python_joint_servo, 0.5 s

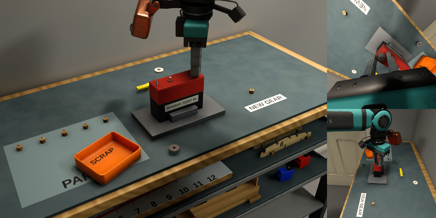R joints -32 8 87 0 85 -22, 637 360 130, 0 0 -100, -81 58 0, 29. Camera 6 755 520, 74 -36 -56, -45 -89 -2
arm.servo_j([-0.558, 0.139, 1.525, -0.001, 1.478, -0.390])
arm.gripper.move(0.029)

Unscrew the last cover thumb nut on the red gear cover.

arm.servo_j([-0.558, 0.136, 1.528, 0.001, 1.473, 0.887])
